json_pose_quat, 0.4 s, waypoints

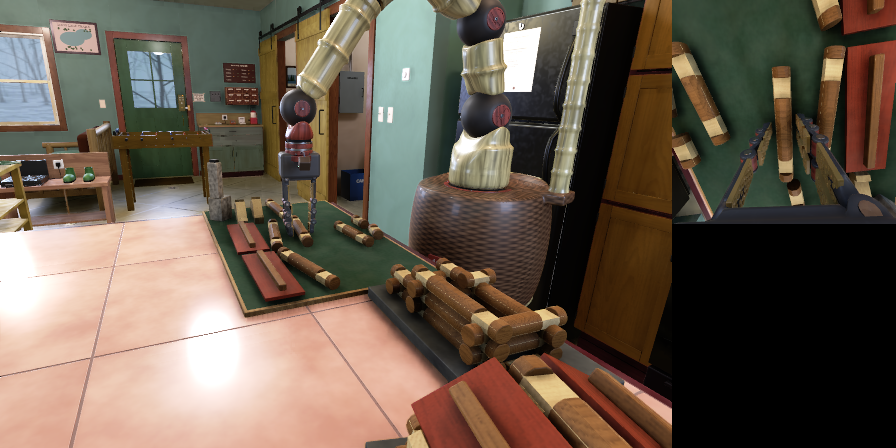R 498 -214 34, 0 0 -100, 89 -46 0, 39. Camera 1075 524 331, -66 -69 -30, -73 68 1
{"arm": {"position": [0.498, -0.214, 0.034], "rotation": [0.001, -0.854, -0.521, 0.001], "gripper": 0.039}}

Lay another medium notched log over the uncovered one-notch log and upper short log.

{"arm": {"position": [0.497, -0.214, 0.033], "gripper": 0.000}}
